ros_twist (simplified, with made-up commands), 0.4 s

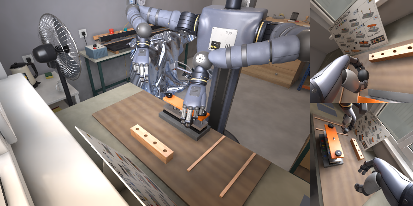R 443 -238 181, 0 1 -100, 87 50 1, 36, tips 15 21 125, 24 72 125, 6 72 125, -10 40 66, -22 40 59. L 565 57 139, 1 0 -100, -96 -26 -1, 35, tips 15 -21 124, 24 -70 125, 6 -71 125, -10 -41 57, -21 -41 52. Base. Camera 1083 280 596, -67 -48 -57, -58 81 -1

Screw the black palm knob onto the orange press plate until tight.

right_twist: {linear: {x: 0.000, y: 0.000, z: 0.000}, angular: {x: 0.00, y: 0.00, z: 0.00}}
right_gripper: {position: 0.036}
right_thumb: {thumb_x: 0.000, thumb_y: 0.000, thumb_z: 0.000}
right_index: {index_x: 0.000, index_y: 0.000, index_z: 0.000}
right_middle: {middle_x: 0.000, middle_y: 0.000, middle_z: 0.000}
right_ring: {ring_x: 0.000, ring_y: 0.000, ring_z: 0.000}
right_little: {little_x: 0.000, little_y: 0.000, little_z: 0.000}
left_twist: {linear: {x: -0.174, y: -0.109, z: 0.083}, angular: {x: 0.00, y: 0.00, z: 0.00}}
left_gripper: {position: 0.020}
left_thumb: {thumb_x: 0.000, thumb_y: 0.006, thumb_z: 0.003}
left_index: {index_x: 0.001, index_y: -0.003, index_z: -0.001}
left_middle: {middle_x: 0.000, middle_y: -0.006, middle_z: 0.003}
left_ring: {ring_x: 0.000, ring_y: -0.003, ring_z: 0.002}
left_little: {little_x: 0.002, little_y: 0.003, little_z: 0.006}
cmd_vel: {linear: {x: 0.000, y: 0.000}, angular: {z: 0.000}}
